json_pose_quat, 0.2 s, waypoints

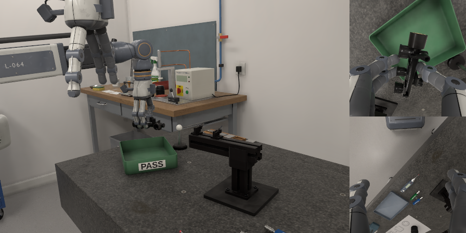R 517 15 351, 0 0 -100, 0 100 0, 126, tips 0 -75 146, 12 74 147, -12 74 147. L 494 474 153, 0 -1 -100, 23 97 -1, 25, tips 0 22 145, 12 -21 146, -12 -21 146. Camera 721 -466 404, -13 96 -24, 99 12 -4
{"right": {"position": [0.517, 0.015, 0.351], "rotation": [0.001, 0.000, -1.000, 0.000], "gripper": 0.126, "thumb": [0.000, -0.075, 0.146], "index": [0.012, 0.074, 0.147], "middle": [-0.012, 0.074, 0.147]}, "left": {"position": [0.494, 0.474, 0.153], "rotation": [0.001, -0.118, -0.993, 0.003], "gripper": 0.025, "thumb": [0.000, 0.022, 0.145], "index": [0.012, -0.021, 0.146], "middle": [-0.012, -0.021, 0.146]}}

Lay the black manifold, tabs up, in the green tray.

{"right": {"position": [0.517, 0.014, 0.351]}, "left": {"position": [0.467, 0.493, 0.115], "rotation": [0.002, -0.094, -0.996, -0.001], "gripper": 0.010, "thumb": [0.000, 0.004, 0.138], "index": [0.012, -0.006, 0.141], "middle": [-0.012, -0.008, 0.142]}}
